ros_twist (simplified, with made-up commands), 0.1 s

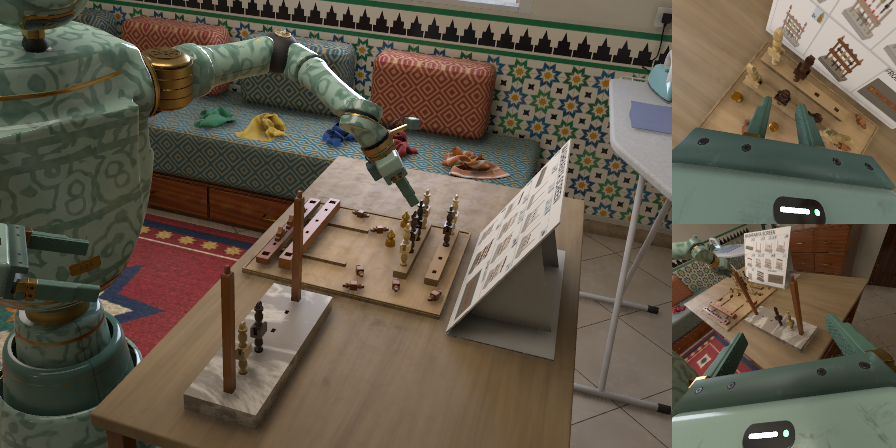R 461 -157 264, 36 88 -33, 93 -38 0, 110. L 427 595 130, 37 43 -82, 76 -65 0, 34. Base. Camera 1219 -505 752, -60 66 -46, 72 69 6

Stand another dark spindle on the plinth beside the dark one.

right_twist: {linear: {x: 0.000, y: 0.000, z: 0.000}, angular: {x: 0.00, y: 0.00, z: 0.00}}
right_gripper: {position: 0.110}
left_twist: {linear: {x: 0.031, y: 0.030, z: -0.051}, angular: {x: 0.00, y: 0.00, z: 0.00}}
left_gripper: {position: 0.034}
cmd_vel: {linear: {x: 0.000, y: 0.000}, angular: {z: 0.00}}
